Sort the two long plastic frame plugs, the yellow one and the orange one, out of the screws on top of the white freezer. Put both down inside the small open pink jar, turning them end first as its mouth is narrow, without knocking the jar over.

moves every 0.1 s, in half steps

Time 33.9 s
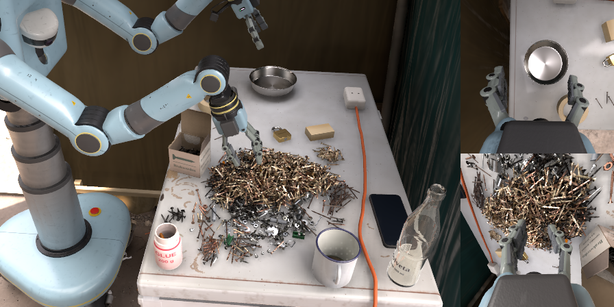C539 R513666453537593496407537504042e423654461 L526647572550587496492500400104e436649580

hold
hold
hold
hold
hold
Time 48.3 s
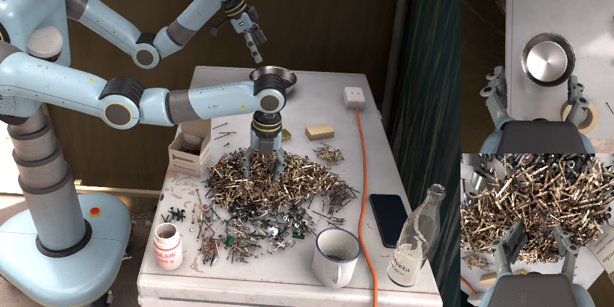C539 R522679453501600500400501506066e443633459 L526658572550587496492500400104e437661580

hold
hold
hold
hold
hold
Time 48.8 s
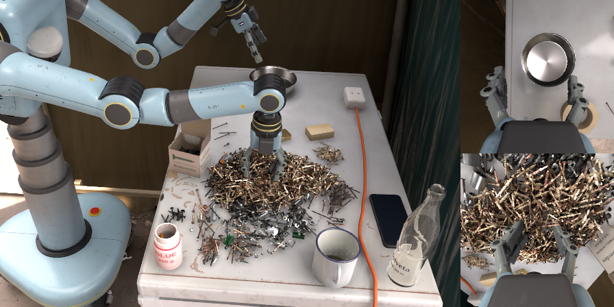C539 R522679453501600500400501506066e443633459 L526658572550587496492500400104e437661580

hold
hold
hold
hold
hold
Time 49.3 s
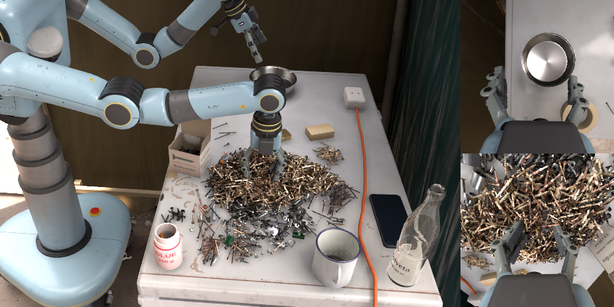C539 R522679453501600500400501506066e443633459 L526658572550587496492500400104e437661580

hold
hold
hold
hold
hold
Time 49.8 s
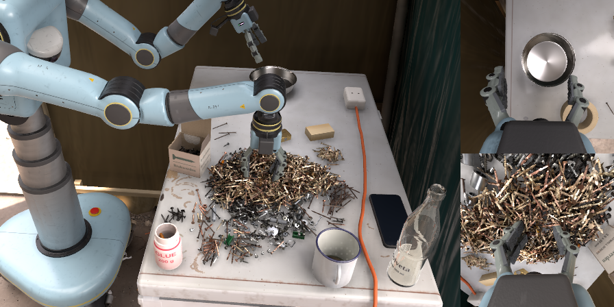C539 R522679453501600500400501506066e443633459 L526658572550587496492500400104e437661580

hold
hold
hold
hold
hold
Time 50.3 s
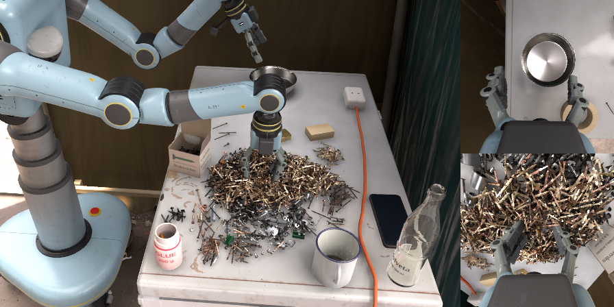C539 R522679453501600500400501506066e443633459 L526658572550587496492500400104e437661580

hold
hold
hold
hold
hold
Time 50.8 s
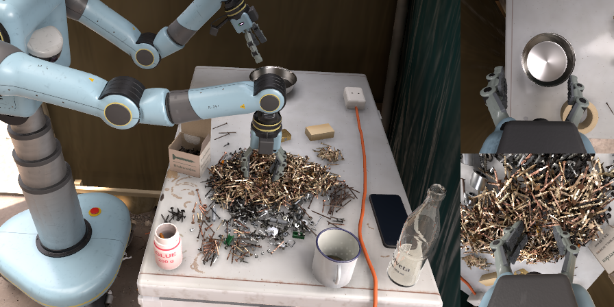C539 R522679453501600500400501506066e443633459 L526658572550587496492500400104e437661580

hold
hold
hold
hold
hold
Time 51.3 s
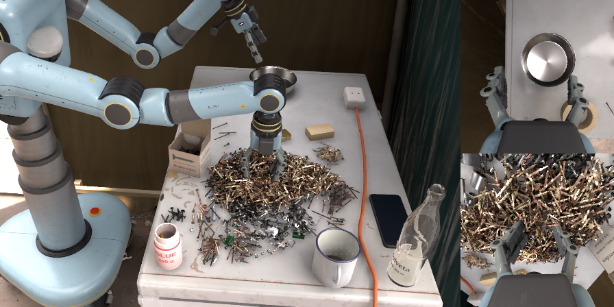C539 R522679453501600500400501506066e443633459 L526658572550587496492500400104e437661580

hold
hold
hold
hold
hold
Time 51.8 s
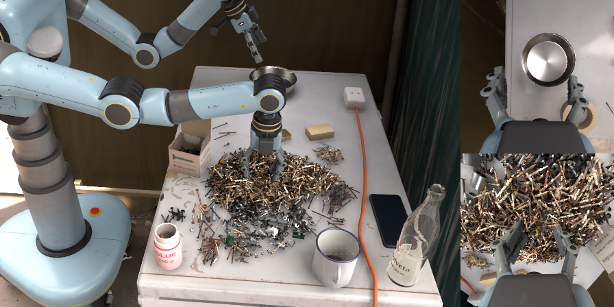C539 R522679453501600500400501506066e443633459 L526658572550587496492500400104e437661580

hold
hold
hold
hold
hold
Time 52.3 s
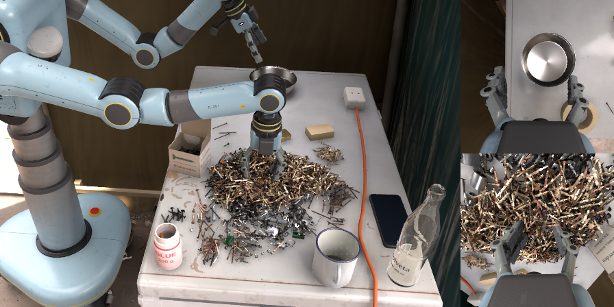C539 R522679453501600500400501506066e443633459 L526658572550587496492500400104e437661580

hold
hold
hold
hold
hold
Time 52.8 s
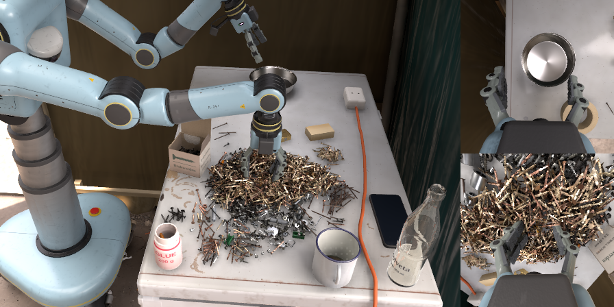C539 R522679453501600500400501506066e443633459 L526658572550587496492500400104e437661580

hold
hold
hold
hold
hold
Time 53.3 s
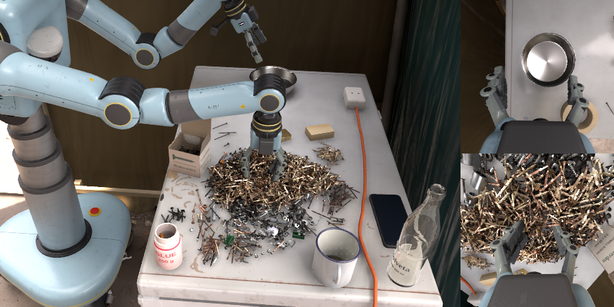C539 R522679453501600500400501506066e443633459 L526658572550587496492500400104e437661580

hold
R498500498
R496488498
R496474496
R499464494
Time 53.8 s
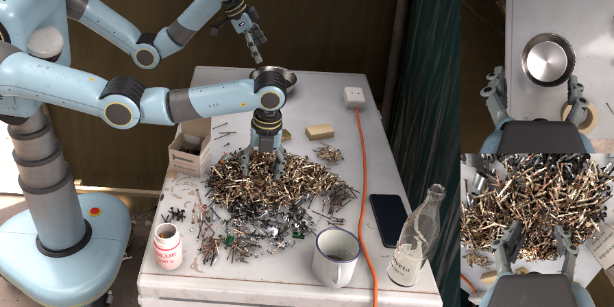C539 R522677452500600501400500506067e443633459 L526658572550587496492500400104e437661580

R500472496
hold
R498500500
hold
hold
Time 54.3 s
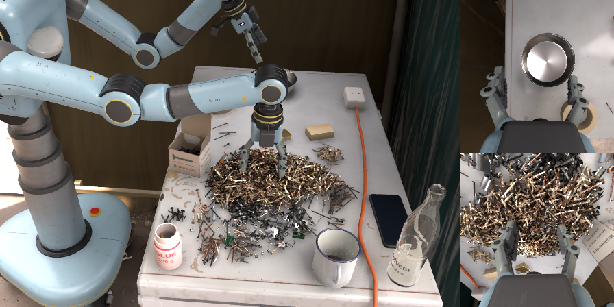C539 R522673452500600501400500505073e444631458 L526658572550587496492500400104e437661579

hold
hold
hold
hold
hold
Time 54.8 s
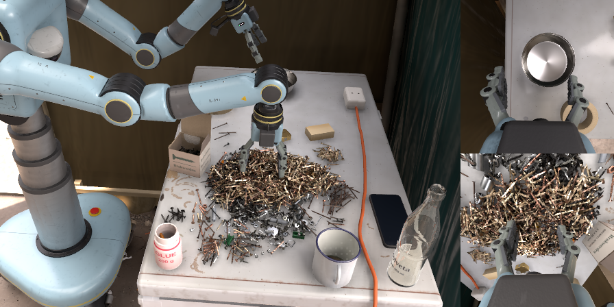C539 R522673452500600501400500506073e444631458 L526658572550587496492500400104e437661580

hold
hold
R498496496500498500460
R499492492500496500460
R499494490500496500460
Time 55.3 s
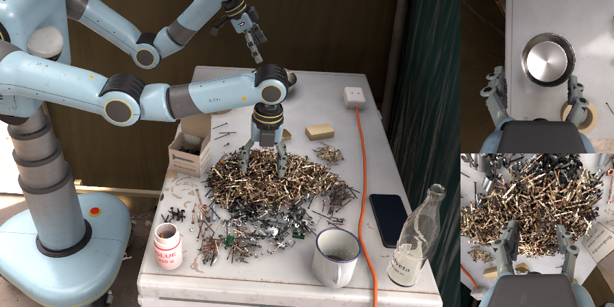C539 R522672451500600501400500504065e444630458 L526658572550587496492500400104e437661580

R499500492500498500460
R499508494500500500462
R498514496
R498522498
R498528500
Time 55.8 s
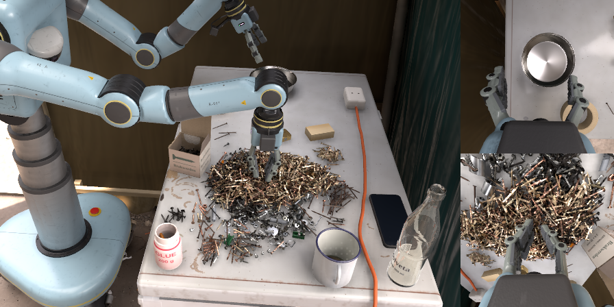C539 R522675449500600501400500503015e444631457 L526658572550587496492500400104e437661580

R498526500
R500522500
hold
hold
R498512500
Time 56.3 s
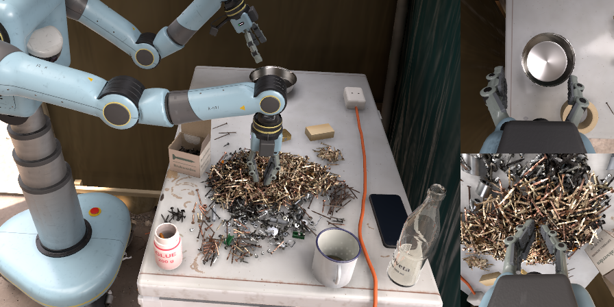C539 R522678449500600500400500503014e443632457 L526658572550587496492500400104e437661579

hold
hold
hold
hold
hold
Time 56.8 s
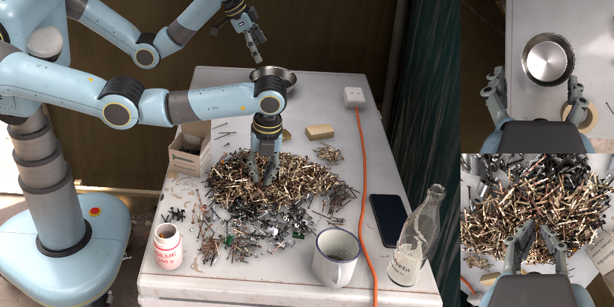C539 R522678449501600500400501503014e443632457 L526658572550587496492500400104e437661579

hold
hold
hold
hold
hold
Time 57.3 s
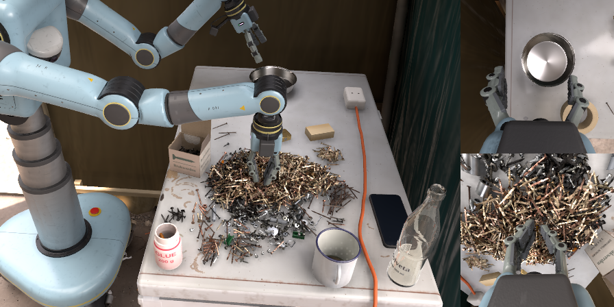C539 R522678449501600500400501503014e443632457 L526658572550587496492500400104e437661579

hold
hold
hold
hold
hold
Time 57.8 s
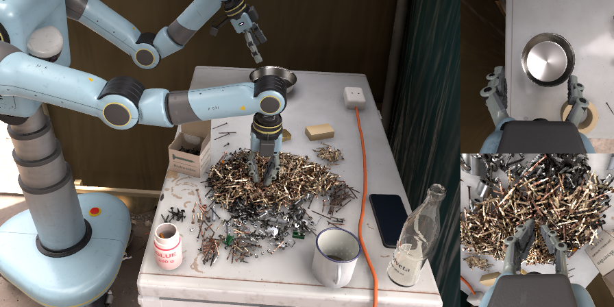C539 R522678449501600500400501503014e443632457 L526658572550587496492500400104e437661579

hold
hold
hold
hold
hold
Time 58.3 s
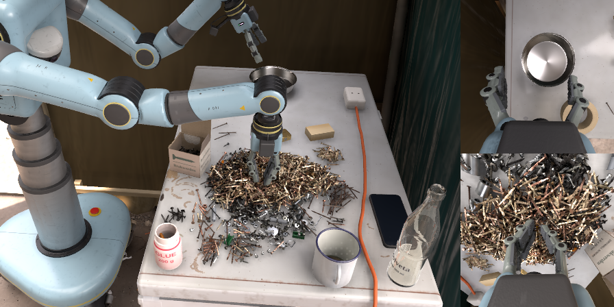C539 R522678449501600500400501503014e443632457 L526658572550587496492500400104e437661579

hold
hold
hold
hold
hold
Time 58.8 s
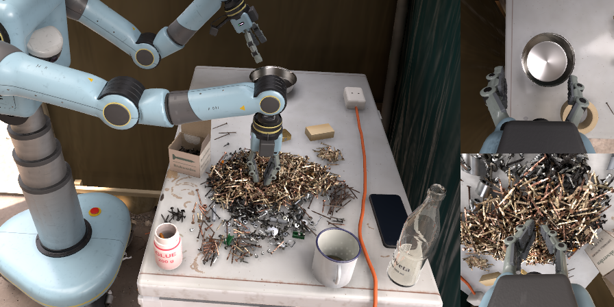C539 R522678449501600500400501503014e443632457 L526658572550587496492500400104e437661579

hold
hold
hold
hold
hold
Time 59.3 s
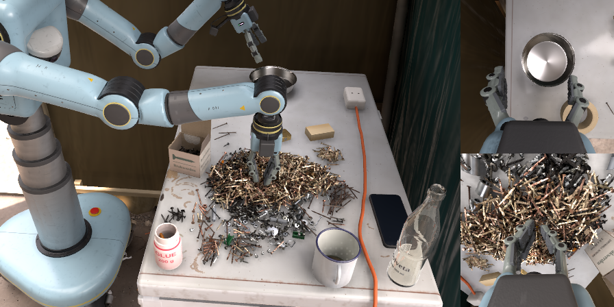C539 R522678449501600500400501503014e443632457 L526658572550587496492500400104e437661579

hold
hold
hold
hold
hold
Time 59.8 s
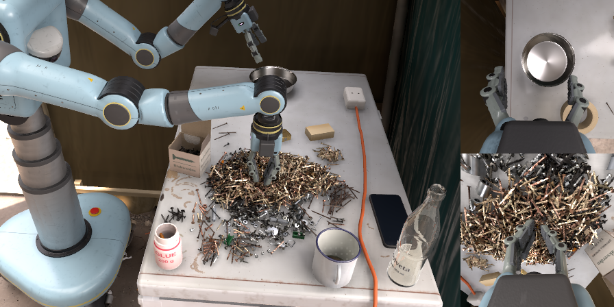C539 R522678449501600500400501503014e443632457 L526658572550587496492500400104e437661579

hold
hold
hold
hold
hold
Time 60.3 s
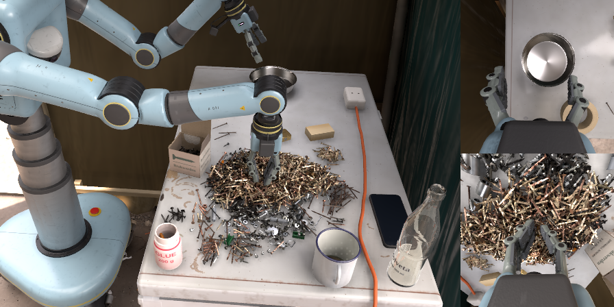C539 R522678450501600500400501503014e443632457 L526658572550587496492500400104e437661579

hold
hold
hold
hold
hold
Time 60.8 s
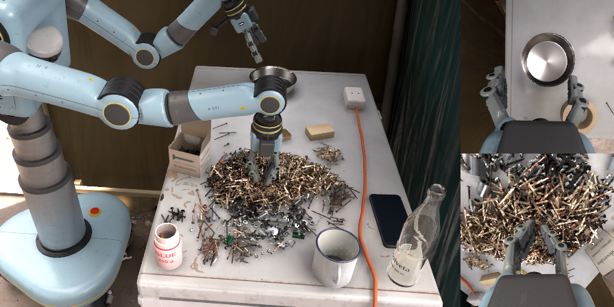C539 R522678450501600500400500503014e443632457 L526658572550587496492500400104e437661579

hold
hold
hold
R498510498500500502536
R497512492
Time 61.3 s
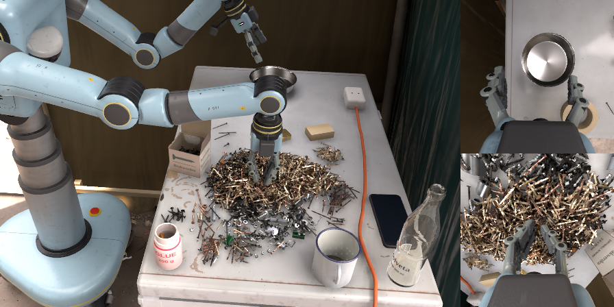C539 R522678449500600500400500503015e443632457 L526658572550587496492500400104e437661579

R498512484
R497514476500500500500
R497514470
R497512470
R497512470
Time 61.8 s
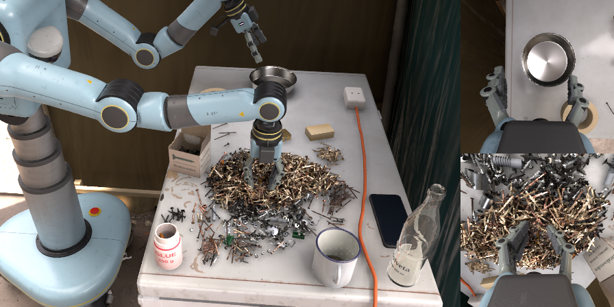C539 R522679445501600501400501503046e443632454 L526658572550587496492500400104e437661580

R497512474
R498512480
R497512488
R497510492 L500500500
hold
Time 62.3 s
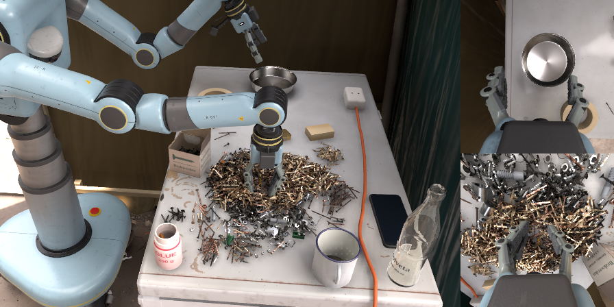C539 R522680441501600501400501503046e443631452 L526658572550587496492500400104e437661579

hold
hold
hold
hold
hold
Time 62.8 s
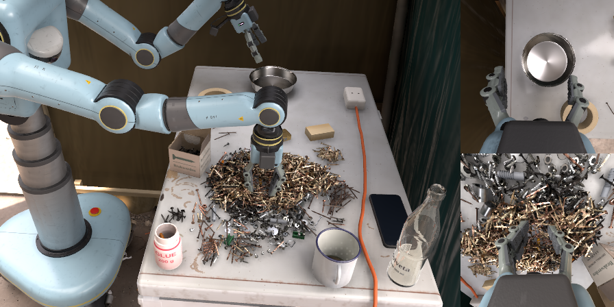C539 R522679441501600501400501503046e443631452 L526658572550587496492500400104e437661579

hold
hold
hold
R496494502500502502500
R497482506
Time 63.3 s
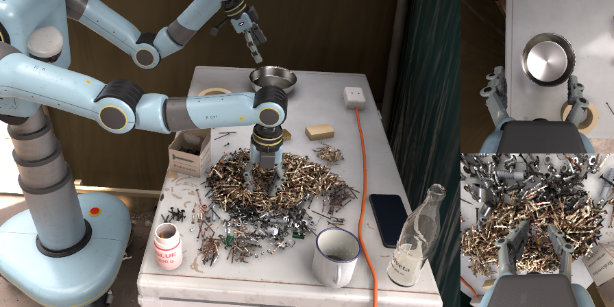C539 R522679441501600501400501503046e443632452 L526658572550587496492500400104e437661580

R497484506500502502500
hold
R498498502 L500498500
R500498500
hold
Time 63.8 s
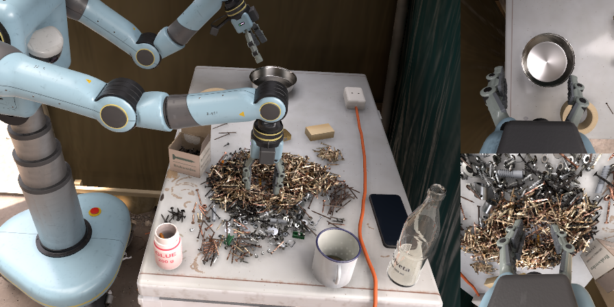C539 R521677441500600501400500504051e443631453 L526658572550587496492500400104e437661579

L498500500
hold
R499496506500502500463
R498492518500504500500
R497492528
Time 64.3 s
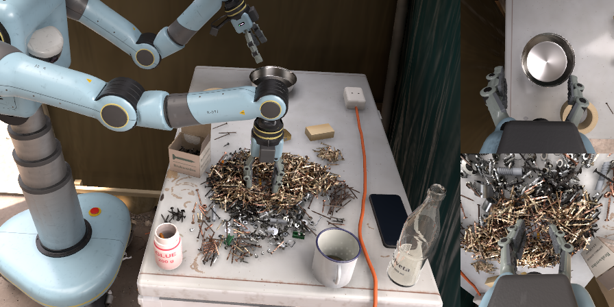C539 R521676443500600501400500506040e443631454 L526658572550587496492500400104e437661579

R497500532
R499510526
R498518518
R499520510
R500522502
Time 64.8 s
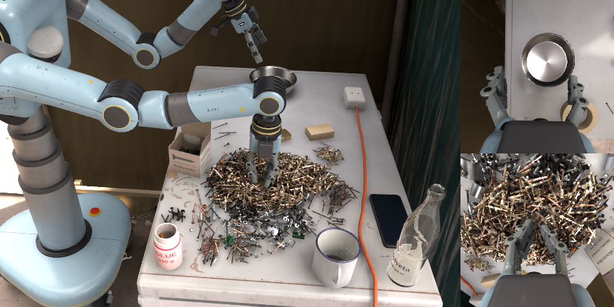C539 R521679449500600501400500506014e443634457 L526658572550587496492500400104e437661579

R500518500
hold
hold
hold
hold
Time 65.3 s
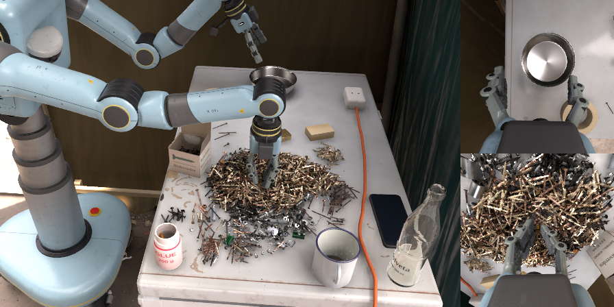C539 R522679449501600501400501506014e443633457 L526658572550587496492500400104e437661579

hold
hold
hold
R496502498
R496494498
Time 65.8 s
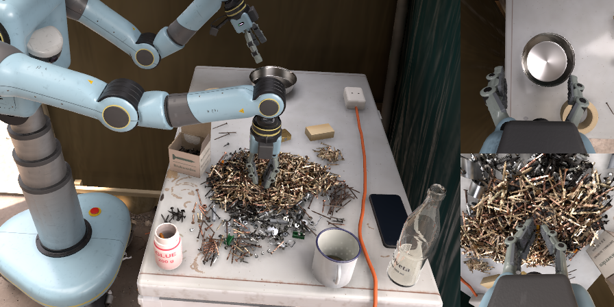C539 R521679449501600501400500506014e443634457 L526658572550587496492500400104e437661579

R497494488
R498496480
R498504482
R497512490
R498516496
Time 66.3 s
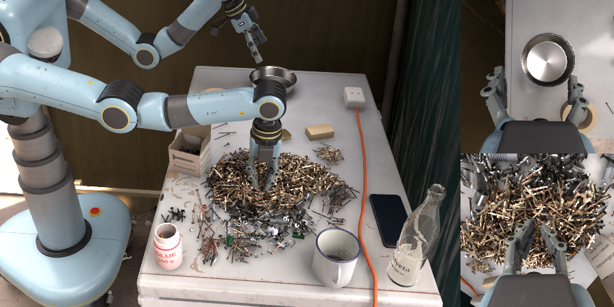C539 R521679446500600501400500506014e443633455 L526658572550587496492500400104e437661579

R498520498
hold
R496518498
hold
hold
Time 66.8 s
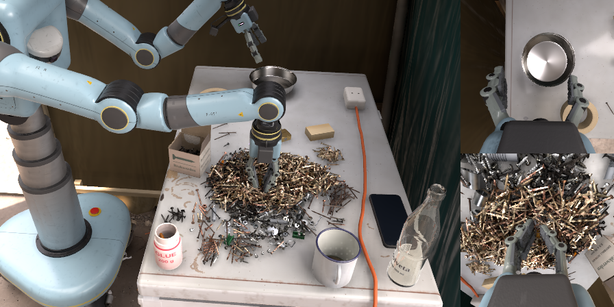C539 R521680446501600501400501506014e443633455 L526658572550587496492500400104e437661579

hold
hold
hold
hold
hold
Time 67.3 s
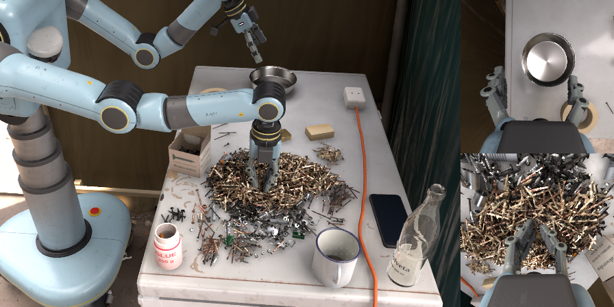C539 R521680446501600501400501506013e443633455 L526658572550587496492500400104e437661579

hold
hold
hold
hold
hold
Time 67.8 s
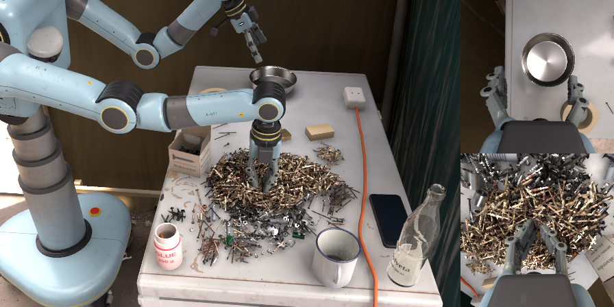C539 R521680446501600501400501506013e443633455 L526658572550587496492500400104e437661579

hold
hold
hold
hold
hold
